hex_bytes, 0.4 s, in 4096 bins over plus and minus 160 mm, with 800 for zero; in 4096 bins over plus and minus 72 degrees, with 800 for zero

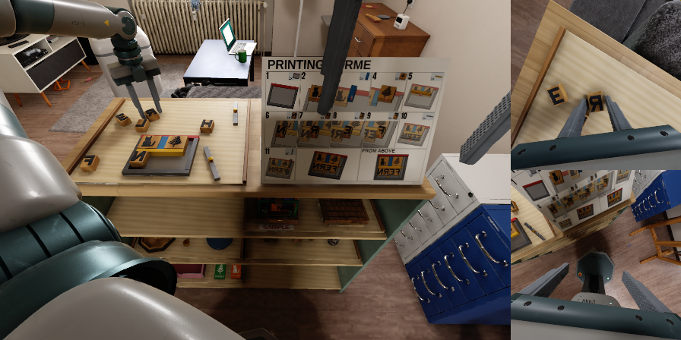R 138 138 195, 0 100 0, 83 0 -56, 128. L -353 437 675, 0 100 0, 79 0 61, 45. Base. Camera 471, 0 73 68, 100 0 0

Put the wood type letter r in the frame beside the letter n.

8008008008008008000008068027D9800800800C58800800800
